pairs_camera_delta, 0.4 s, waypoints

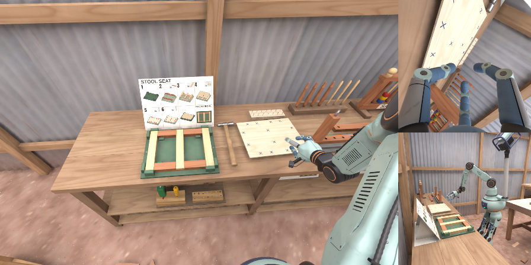R 439 45 812, -11 -32 94, -6 -94 -32, 40, tips 0 -28 146, 24 14 147, -24 14 146. Base. Head -5 48. Camera 1563, 0 -67 -74

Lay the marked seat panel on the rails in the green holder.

position x=-2 y=+73 z=+82 grip=+1 thumb thumb_x=+0 thumb_y=+0 thumb_z=+0 index index_x=+0 index_y=+0 index_z=+0 middle middle_x=+0 middle_y=+0 middle_z=+0 | base forward=+0 left=+0 turn_left=+0.0
